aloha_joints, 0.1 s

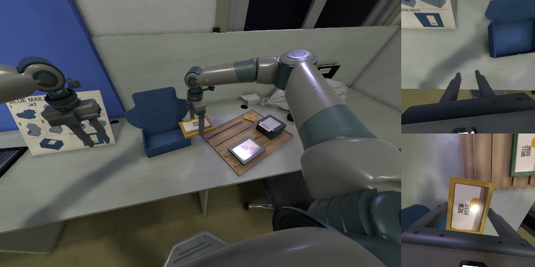R joints 98 34 -106 95 -84 79 -33, 642 -192 121, 0 -1 -100, -100 -4 0, 120. L joints 103 43 -97 106 100 -89 63, 588 228 214, 0 0 -100, 2 -100 0, 44. Torso joints 636. Base. Head -20 46. Camera 132 -28 612, 65 -24 -72, -34 -94 0
[1.798, 0.757, -1.691, 1.849, 1.737, -1.559, 1.099, 0.35, 1.715, 0.602, -1.844, 1.653, -1.470, 1.376, -0.583, 0.93, 0.636, 0.000, 0.000, 0.000, -0.351, 0.800]

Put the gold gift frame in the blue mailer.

[1.799, 0.758, -1.690, 1.850, 1.739, -1.559, 1.099, 0.35, 1.692, 0.446, -1.821, 1.549, -1.458, 1.373, -0.510, 0.90, 0.635, 0.000, 0.000, 0.000, -0.350, 0.800]
